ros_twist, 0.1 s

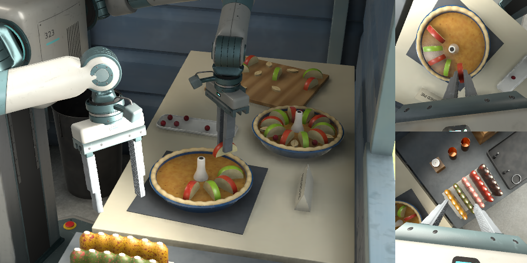R 577 -455 218, 15 -9 -99, -50 -87 0, 80. L 612 -11 103, -1 1 -100, -82 57 1, 15. Base. Camera 1140 -1304 958, -37 78 -51, 90 43 1

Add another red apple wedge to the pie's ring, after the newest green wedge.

right_twist: {linear: {x: 0.000, y: 0.000, z: 0.000}, angular: {x: 0.00, y: 0.00, z: 0.00}}
right_gripper: {position: 0.080}
left_twist: {linear: {x: 0.004, y: -0.010, z: -0.006}, angular: {x: 0.00, y: 0.00, z: 0.00}}
left_gripper: {position: 0.013}
cmd_vel: {linear: {x: 0.000, y: 0.000}, angular: {z: 0.00}}
